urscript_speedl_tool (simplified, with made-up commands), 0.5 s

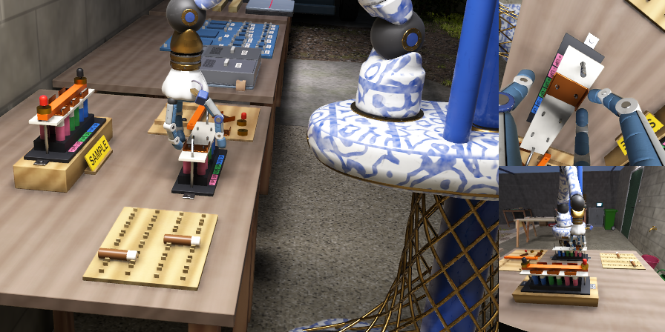R -106 464 1225, 0 100 1, -100 0 9, 60, tips 0 -75 147, 16 9 149, -18 11 150. Base. Camera 557, 2 39 92, 100 -5 0

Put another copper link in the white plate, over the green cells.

speedl(in_tool([0.000, 0.000, 0.000, 0.00, 0.00, 0.00]), a=5)
rq_move(160)
set_thumb([0.000, 0.015, -0.001])
set_index([0.000, 0.000, -0.002])
set_middle([0.006, -0.003, -0.005])
set_base([0.000, 0.000, 0.000])
